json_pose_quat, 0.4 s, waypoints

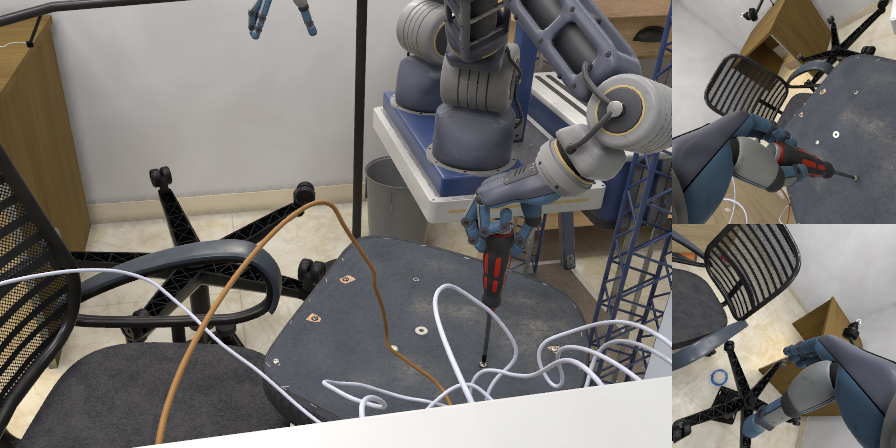R 521 8 951, 0 0 -100, 100 0 0, 81, tips 13 -10 103, 18 89 104, 3 90 105, -11 90 102. L 338 579 851, 4 -2 -100, -83 55 -4, 21, tips 12 -20 104, 20 -52 105, 5 -55 105, -8 -37 47. Camera 650 1224 1289, -16 -84 -51, -98 18 1
{"right": {"position": [0.521, 0.008, 0.951], "rotation": [0.000, -0.707, -0.707, 0.001], "gripper": 0.081, "thumb": [0.013, -0.010, 0.103], "index": [0.018, 0.089, 0.104], "middle": [0.003, 0.090, 0.105], "ring": [-0.011, 0.090, 0.102]}, "left": {"position": [0.338, 0.579, 0.851], "rotation": [0.013, -0.473, 0.881, -0.018], "gripper": 0.021, "thumb": [0.012, -0.020, 0.104], "index": [0.020, -0.052, 0.105], "middle": [0.005, -0.055, 0.105], "ring": [-0.008, -0.037, 0.047]}}

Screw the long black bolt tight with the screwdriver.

{"right": {"rotation": [0.000, -0.707, -0.707, 0.000]}, "left": {"position": [0.339, 0.581, 0.852], "rotation": [0.022, -0.821, 0.571, -0.008], "gripper": 0.005, "thumb": [0.013, -0.042, 0.097], "index": [0.019, -0.048, 0.104], "middle": [0.005, -0.039, 0.097]}}
